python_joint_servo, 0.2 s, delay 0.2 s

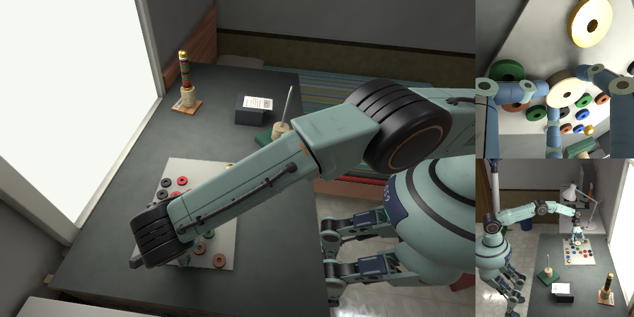R joints -30 67 45 -29 68 113, 601 256 22, 13 -37 -92, 31 -87 39, 44, tips 0 -16 133, 33 16 148, -32 16 148. Torso joints 263. Base. Camera 445 460 573, 12 -66 -74, -97 -24 5
arm.servo_j([-0.525, 1.176, 0.778, -0.511, 1.185, 1.977])
arm.gripper.move(0.044)
arm.move_thumb(0.000, -0.016, 0.133)
arm.move_index(0.033, 0.016, 0.148)
arm.move_middle(-0.032, 0.016, 0.148)
torso.move(0.263)
base.move(0.000, 0.000, 0.000)

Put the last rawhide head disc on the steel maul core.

arm.servo_j([-0.524, 1.135, 0.822, -0.511, 1.181, 1.978])
arm.gripper.move(0.029)
arm.move_index(0.021, 0.014, 0.146)
arm.move_middle(-0.023, 0.014, 0.147)
